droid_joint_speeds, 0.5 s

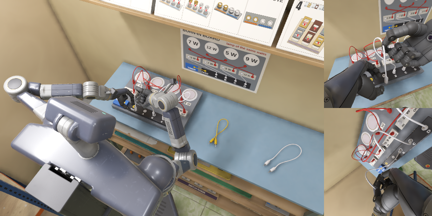R joints 1 41 -28 110 57 -89 149, 427 116 264, 8 99 7, 19 5 -98, 0, tips 18 38 107, 21 51 108, 6 45 63, -10 43 56, -22 42 51. L joints 75 101 -94 131 76 -44 78, 388 142 161, -8 -47 -88, -99 -4 11, 24, tips 15 -28 124, 24 -66 125, 6 -66 125, -10 -40 66, -22 -39 60. Torso joints 526. Base. Camera -112 -419 1202, 44 33 -83, 47 -88 -9

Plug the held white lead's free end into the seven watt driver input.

[0.00, 0.00, 0.00, 0.00, 0.00, 0.00, 0.00, 1.00, 0.000, 0.000, 0.000, 0.000, 0.000, 0.000, 0.000, 0.000, 0.000, 0.000, 0.000, 0.000, 0.000, 0.000, 0.000, -0.18, -0.01, 0.00, -0.02, -0.09, -0.08, 0.17, 0.84, 0.001, -0.013, -0.002, 0.000, 0.005, -0.001, 0.000, 0.005, -0.001, 0.001, 0.000, -0.004, 0.000, 0.000, 0.000, 0.000, 0.000, 0.000, 0.000]
